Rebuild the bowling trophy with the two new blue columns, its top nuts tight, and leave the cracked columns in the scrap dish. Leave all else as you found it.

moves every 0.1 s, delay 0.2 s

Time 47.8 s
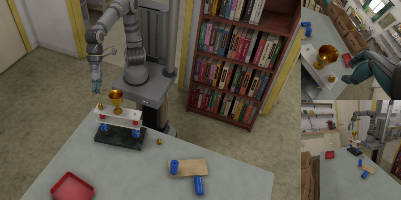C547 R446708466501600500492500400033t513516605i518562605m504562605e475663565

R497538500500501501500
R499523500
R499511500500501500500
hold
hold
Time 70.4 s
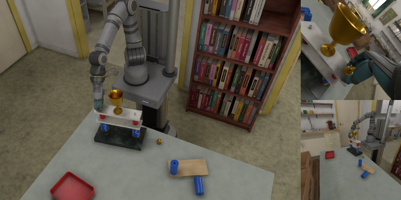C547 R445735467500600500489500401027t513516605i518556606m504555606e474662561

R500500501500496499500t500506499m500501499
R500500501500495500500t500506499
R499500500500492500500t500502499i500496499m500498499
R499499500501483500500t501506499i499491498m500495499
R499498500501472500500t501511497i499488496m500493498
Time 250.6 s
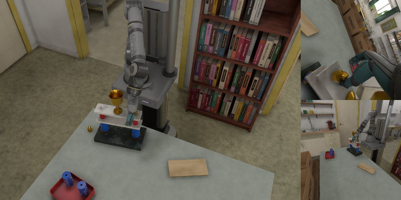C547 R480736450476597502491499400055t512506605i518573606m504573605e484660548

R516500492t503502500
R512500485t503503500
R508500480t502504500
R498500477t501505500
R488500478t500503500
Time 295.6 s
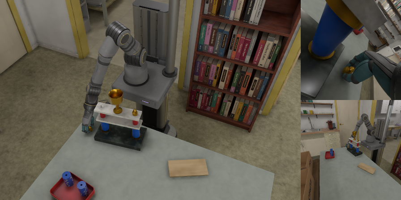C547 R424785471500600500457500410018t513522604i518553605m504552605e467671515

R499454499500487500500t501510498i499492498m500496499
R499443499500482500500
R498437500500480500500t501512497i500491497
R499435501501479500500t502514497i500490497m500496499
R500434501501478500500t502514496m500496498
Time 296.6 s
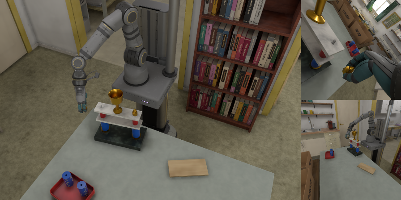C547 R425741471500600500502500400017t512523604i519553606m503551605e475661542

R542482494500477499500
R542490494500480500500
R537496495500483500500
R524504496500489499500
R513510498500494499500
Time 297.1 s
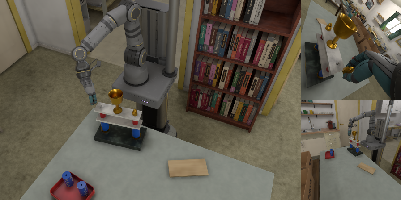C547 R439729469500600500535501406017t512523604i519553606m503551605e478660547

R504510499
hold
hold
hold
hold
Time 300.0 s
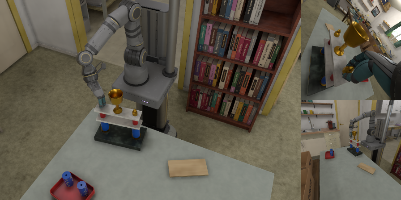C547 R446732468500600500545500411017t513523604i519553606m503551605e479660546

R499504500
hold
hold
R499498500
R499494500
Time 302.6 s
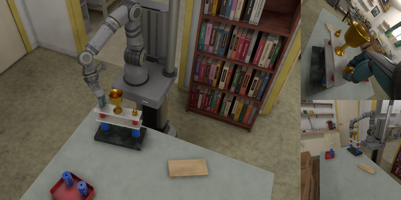C547 R446733468500600500545500411017t512522604i518552605m504552605e479660547

R498499500
R498501500
R499504500
R499506499
R499506499
R499504500
hold
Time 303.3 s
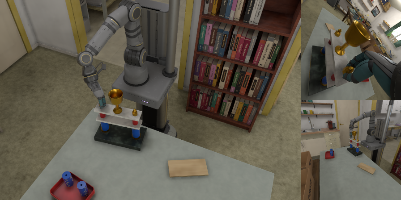C547 R446733468500600500545500410017t512522604i518552605m504552605e479660546

R499503500
hold
hold
R499499500
R499495500
R499494500
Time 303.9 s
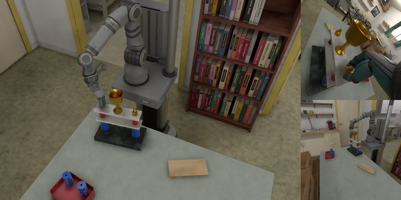C547 R446734468500600500545500410017t512523604i518553605m504551605e478660546

hold
hold
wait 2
R500501498
R501501497
R501502497
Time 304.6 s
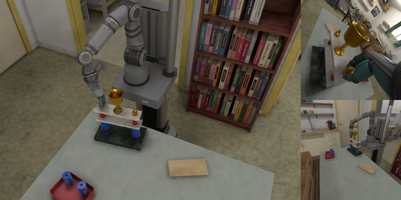C547 R446732468500600500545500411017t512523604i518553605m504552605e479660547

R500503498t503513496m500497499
R499506499
R499507500
R499505500
hold
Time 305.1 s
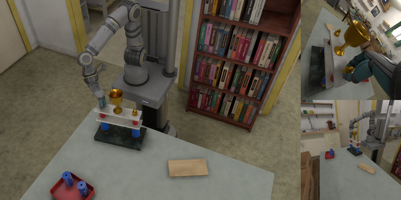C547 R446733467500600500545500410017t513523604i518553605m504551605e478660546

R499504500
hold
hold
R499499500
R499495500
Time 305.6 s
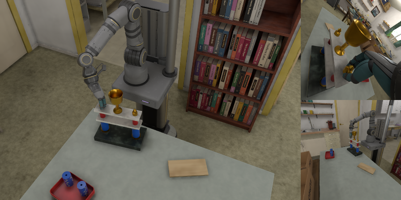C547 R446734467500600500545500410017t513523604i518553605m504551605e478660546

R499495500
hold
hold
hold
R498500501
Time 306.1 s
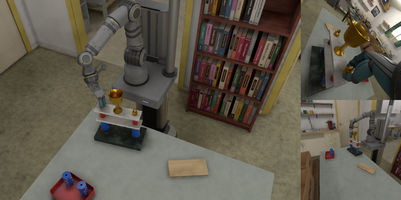C547 R446733467500600500545500411017t513523604i518553605m504551605e479660546

R497501501
R496502501
R498503501
R499505500
R499506500
R499505500
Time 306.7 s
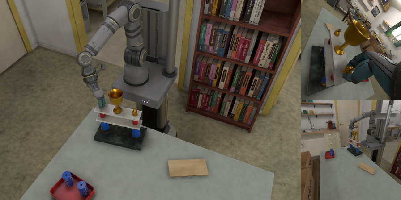C547 R445733468500600500545500410017t513523604i518553605m504551605e478660546

hold
hold
hold
R500501500
R500502500t501513497i499488496
R500503500
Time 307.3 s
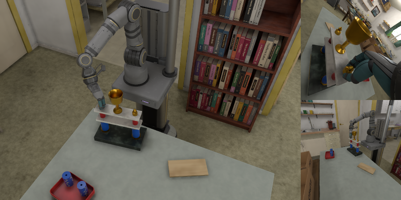C547 R445735468500600500545500410017t513523604i518553605m504551605e478660545

R500503500500502500500
R500502500500515500500
R500502500500531500500
R499502500500546500500
R499502500500554500500
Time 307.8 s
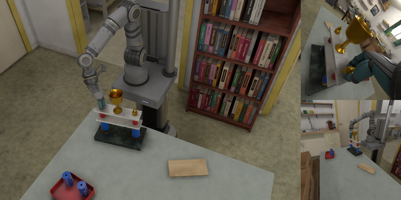C547 R445736468500600500540500408017t512523604i517552605m504552605e478660546

R499502500500554500500
R500502500500551501500
R500502500499537501500
R500502500499521501500
Rt504513497
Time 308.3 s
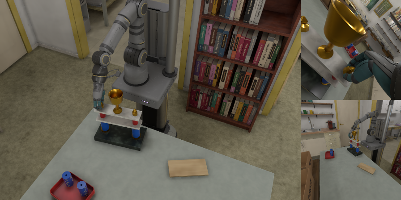C547 R445736468500600501468501405017t511523604i517553605m504552606e487661556

hold
hold
R500502500501498499500t504512497i500490497m500497499
R500502500501497499500t501505499i500495499m500499500
R500502500501496500500t499500500i499500500m500501500
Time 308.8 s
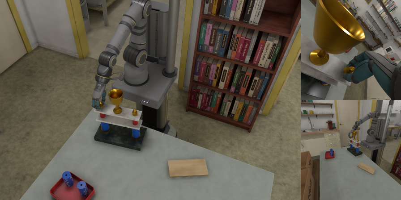C547 R445736468499600500451500413017t512523604i517553605m504552606e491661556

R500502500500493500500t500499500i499501500
R500502500500479500500t500498500i500501500m500502500
R500502500500463499500t500497500i500502500m500503500
R499501499500462497500t500496500i500503500m500504500
R497500497499473495500t500491500i500511499m500513499
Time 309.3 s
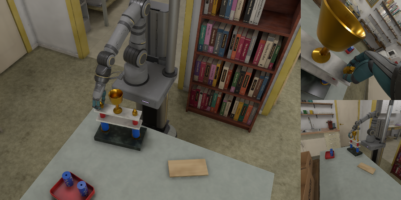C547 R445736468500600500461500408020t512521604i517555606m504553606e489661556

R495499495499485493500t501487500i500517499m500518499
R494499495500490491500t501487500
R494500495500492491500t501492500
R494500495500492491500
R495500495500492491500
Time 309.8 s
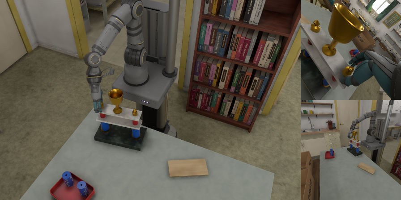C547 R445736467508600501499501400049t512509604i517570605m503571605e480660551

R495500495500492491500
R496501496500494493500
hold
hold
hold
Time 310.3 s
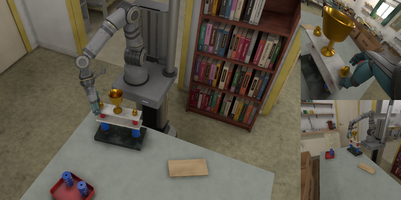C547 R443736465521598502511500401056t513505604i517573605m503574605e476660542

hold
hold
hold
R500501500
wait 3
R507500497
R515500495
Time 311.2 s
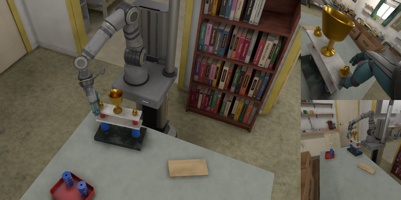C547 R443736465522598502512500401056t513505604i517573605m503574605e476661541

R519499491
R517499489
R513500483
R508500478t500503500
R498500475t499504500
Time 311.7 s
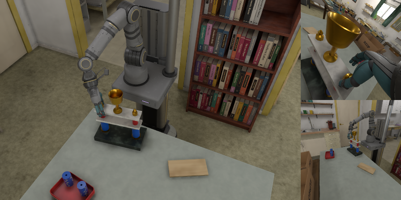C547 R449736462522598503512500401058t513503604i517573605m503574605e477660542

R486500477t499504500
R476500488t499503500
R471500501t499500500
R477500515t500499500
R487500523
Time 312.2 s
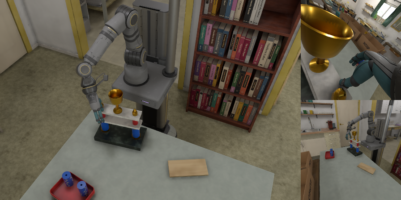C547 R447736453522598503512500401054t513506604i517573605m503574605e475662535

R499499524
R509499520
R516500513
R519500507
R518500499
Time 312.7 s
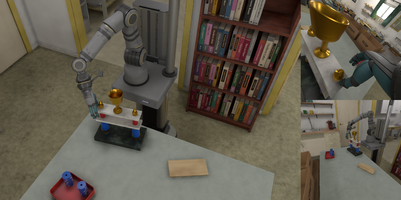C547 R442736461522598502512499401055t512506604i517573605m503574605e475661538

R517500492
R513500484t502503501
R509500478t501504501
R497500475
R486500476t499504500
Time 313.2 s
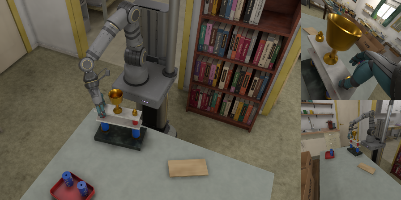C547 R450736461522598502512500401058t513503604i517573605m503574605e477660542

R476500487t499501500
R472500501t499499500
R477500515
R486500523
R499500524
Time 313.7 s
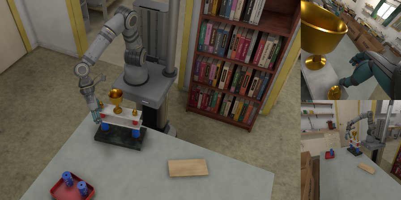C547 R444736453522598503512500401054t513507605i517573605m503574605e474662534

R509500521t499499499
R516500514
R519500507
R518500499t502499500
R517500492t503501500
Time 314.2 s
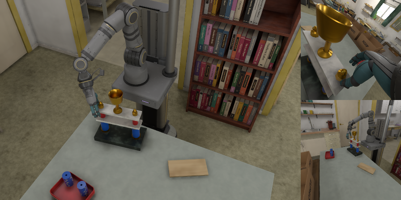C547 R444736463522598502512500401055t511505604i517573605m503574605e476661540

R513500484t503502500
R509500478t502503500
R497500475t501504501
R486500476
R476500487t499502501
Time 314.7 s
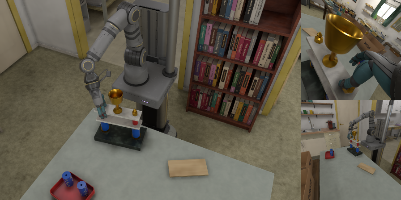C547 R451736459522598503512500401057t514504604i517573605m503574605e477661541

R472500500t499500500
R476499515t498499500
R486500523
R499500525
R510500521
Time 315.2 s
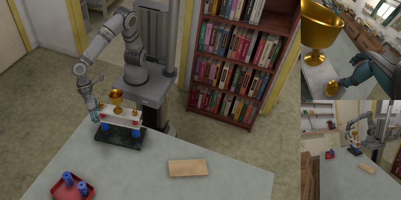C547 R442736455522598503512500401055t514506605i517573605m503574605e474662534

R516500514
R518500507
R518500499t503500500
R517500491
R514500483t503503500
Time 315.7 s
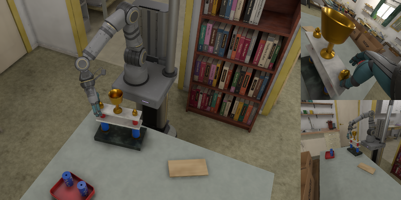C547 R445736463522598502512500401057t510504605i517573605m503574605e477661541

R509500478t502504500
R497500476
R486500477t500503500
R476500487t499501500
R472500500t499500500
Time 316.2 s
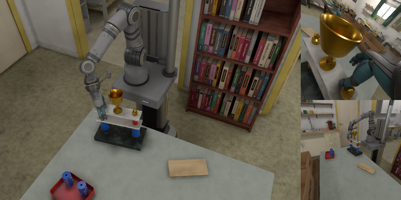C547 R451736457522598503512500401055t514505604i517573605m503574605e477661539

R477499515t499499500
R486499524t499499500
R499499524
R508500521
R508500514
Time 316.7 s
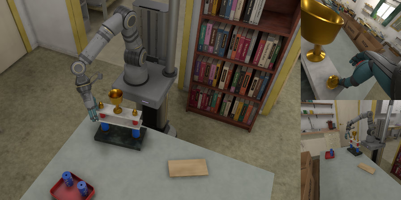C547 R441736457522598502512500401055t513506604i517573605m503574605e474662535

R504500510
R499500506
R497500505
hold
hold
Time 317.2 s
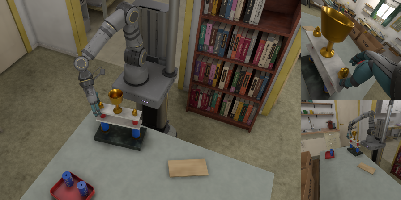C547 R443736464522598502512500401055t512506604i517573605m503574605e476661541

hold
R508500497
R515500494
R520500491
R518500488
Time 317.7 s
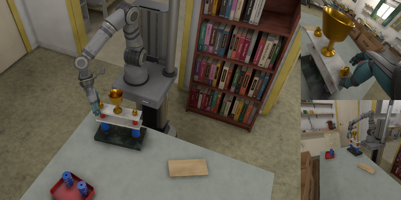C547 R444736464522598502512500401055t513505604i517573605m503574605e476661541

R514500483
R508500478t500503500
R497500475t500504500
R486500477t499504500
R476500488
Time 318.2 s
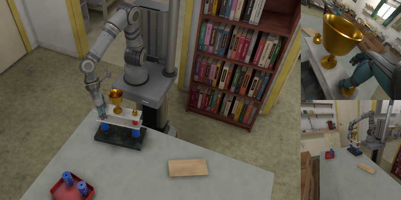C547 R451736458522598503512500401057t513504604i517573605m503574605e477661541

R471500501t499500500
R476499515t500499500
R487499523
R500500524
R510500520
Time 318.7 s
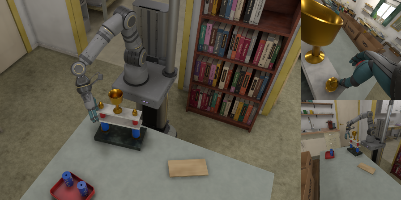C547 R441736456522598503512500401055t513506604i517573605m503574605e473662534

R515500513
R518500507
R518500499
R518500492t503502501
R514500483
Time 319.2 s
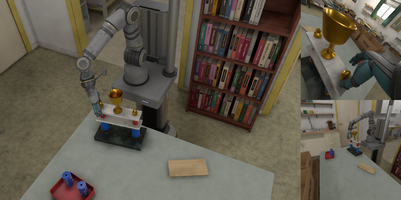C547 R446736463522598502512500401058t511503604i517573605m503574605e476661541

R509500478t502504501
R497500475t501504500
R486500477t500504500
R476500488t499501500
R472500501t498499500
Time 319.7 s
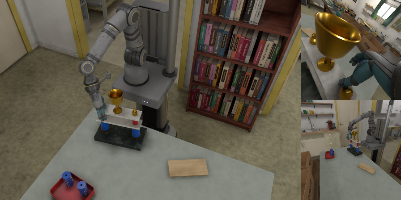C547 R450736455522598503512500401055t514506605i517573605m503574605e476661539

R477499515
R486500523
R499500524
R508500520
R508500515
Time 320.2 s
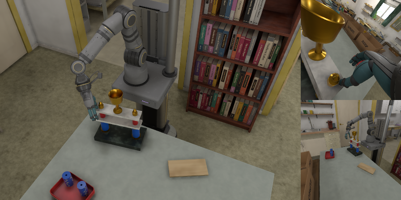C547 R441736458522598502512500401055t513506605i517573605m503574605e474662535

R504500510
R499500507t502499500
R497500504t502499499
R498500503t501499500
R499500501
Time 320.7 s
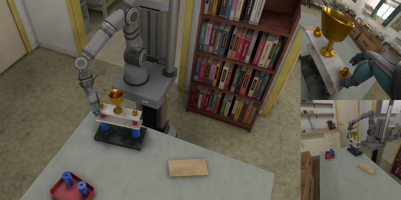C547 R443736464522598502512500401055t512506605i517573605m503574605e476661541

hold
Rt500501500
hold
R501500499
R508500497
R515500494
R519500491
R517499489
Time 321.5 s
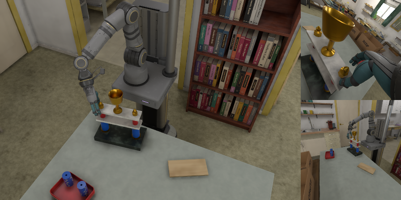C547 R444736464522598502512500401055t513506605i517573605m503574605e476661541

R514499483
R508500478
R497500475t499503500
R486500477t499503500
R476500488
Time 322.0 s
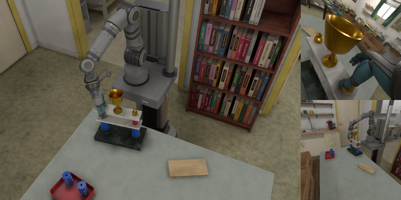C547 R451736459522598503512500401057t514504604i517573605m503574605e477661541

R472500501t499500500
R477500515t500499500
R487500523
R499500524
R508500521
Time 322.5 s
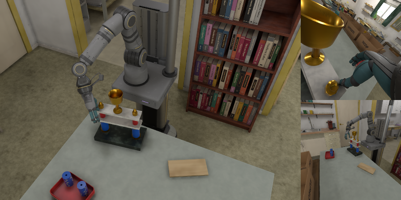C547 R442736455522598503512500401055t512506604i517573605m503574605e473662534

R508500515
R504500510
R499500506
R497500504
hold
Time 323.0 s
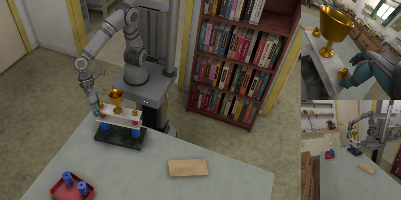C547 R443736463522598502512500401055t512506604i517573605m503574605e476661541

hold
hold
R501500496
R504500493
R509500494
R511499499
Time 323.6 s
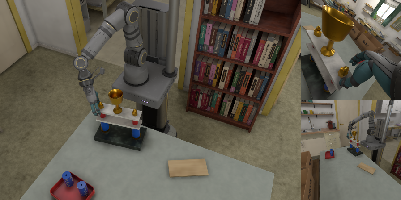C547 R443736464522598502512500401055t513505604i517573605m503574605e476661541

R509499506
R503500509t502503500
R499500508
Rt500501500
hold
